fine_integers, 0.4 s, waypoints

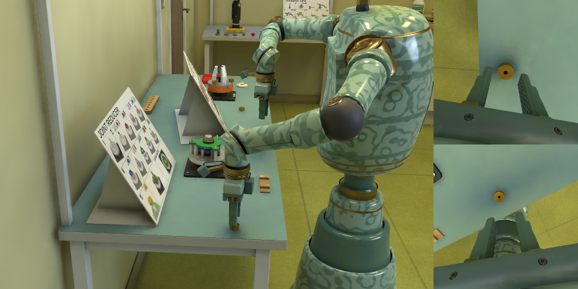R 329 -161 960, 0 -1 -100, -22 -98 1, 29. L 383 399 860, 0 -1 -100, -9 -100 0, 39. Base. Camera 307 1572 1538, 10 -92 -37, -99 -11 2
32949,-16096,96005,31162,-3414,-14,2886,38318,39947,85981,31336,-1341,52,3892,0,0,0

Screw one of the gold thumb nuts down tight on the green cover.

32956,-16092,95993,31163,-3413,-19,2886,38317,39962,83804,31336,-1336,55,3894,-3,3,-1
